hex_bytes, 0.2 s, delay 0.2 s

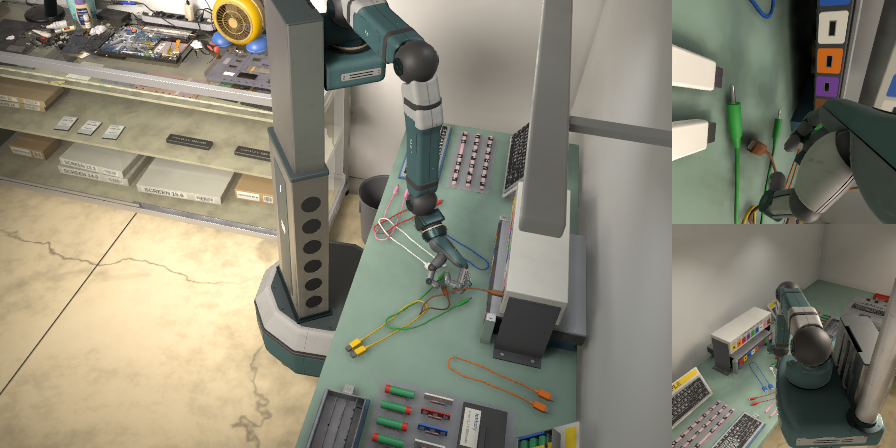R 278 1228 1036, -26 70 -67, 93 0 -36, 17, tips 17 25 106, 17 70 108, 6 43 74. Base. Camera 1255, 0 69 72, 100 0 0

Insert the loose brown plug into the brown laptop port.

86380583E800800800D33800800800800800800800800800800800800
